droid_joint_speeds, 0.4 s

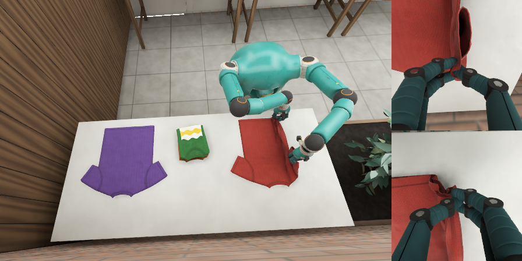R joints 137 35 -88 123 97 -63 28, 310 88 854, 2 20 -98, 1 98 20, 0, tips 0 2 141, 12 0 143, -12 0 144. L joints 137 41 -93 65 109 -93 -40, 608 72 946, 2 9 -100, 1 100 9, 0, tips 0 3 141, 12 -7 144, -12 -7 144. Torso joints 353. Base. Camera 888 -434 1963, -43 -1 -90, 6 100 -4

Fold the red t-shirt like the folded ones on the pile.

[-0.07, 0.14, 0.00, 0.15, -0.15, 0.12, 0.05, 1.00, 0.000, 0.000, 0.000, 0.000, 0.000, 0.000, 0.000, 0.000, 0.000, -0.03, -0.28, -0.01, -0.19, -0.06, -0.03, 0.07, 1.00, 0.000, 0.000, 0.000, 0.000, 0.000, 0.000, 0.000, 0.000, 0.000, 0.000, 0.000, 0.000, 0.000]
